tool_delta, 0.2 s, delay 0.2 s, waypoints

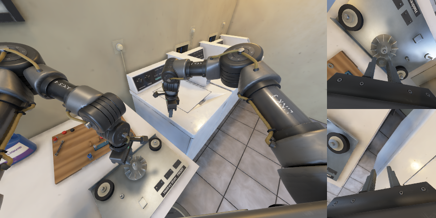R 40 484 467, 0 100 0, -10 0 99, 31. L -154 487 200, 0 100 0, -13 0 -99, 29. Base. Camera 612, 0 69 72, 100 0 0

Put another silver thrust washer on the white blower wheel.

R500500500500500501500 L515507497500501501490 B500500500
